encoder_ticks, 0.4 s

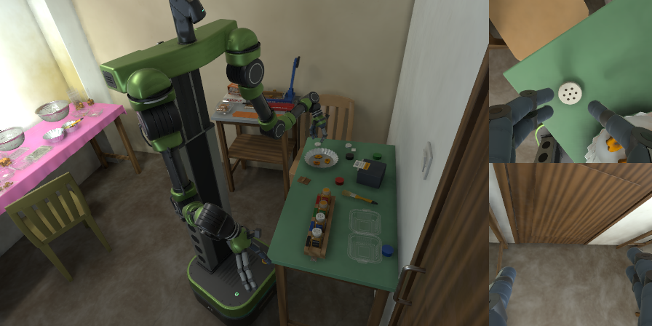R joints 20 0 129 37 -112 51, 525 -298 241, 69 -13 -72, 27 -87 41, 126, tips 0 -75 146, 12 74 147, -12 74 147. L joints 88 17 80 40 -104 84, 168 691 51, -1 0 -100, 96 -27 0, 40, tips 0 29 146, 12 -28 147, -12 -27 147. Torso joints 657. Base. Camera 918 -687 1091, -57 56 -61, 76 64 -11
2274,2051,3515,2467,770,2632,126,0,-75,146,12,74,147,-12,74,147,3045,2241,2959,2502,863,3008,40,0,29,146,12,-28,147,-12,-27,147,657,0,0,2048

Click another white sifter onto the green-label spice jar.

2274,2051,3515,2467,770,2632,126,0,-75,146,12,74,147,-12,74,147,3044,2237,2897,2493,920,2961,39,0,29,146,12,-28,147,-12,-27,147,657,0,0,2048
